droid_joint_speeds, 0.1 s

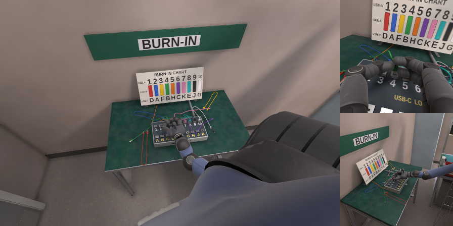R joints -22 21 -10 113 30 -25 102, 636 -417 104, 89 -30 -34, -30 -95 6, 1, tips 0 -16 160, 15 1 158, -15 13 161. Torso joints 942. Base. Head -35 50. Camera 114 -50 953, 53 -36 -77, -57 -82 0

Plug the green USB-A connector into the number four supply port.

[0.02, -0.13, -0.03, -0.04, 0.20, 0.16, -0.17, 1.00, 0.000, 0.000, 0.000, 0.000, 0.000, 0.000, 0.000, 0.000, 0.000, 0.000, 0.000, 0.000, 0.00, 0.00, 0.00]
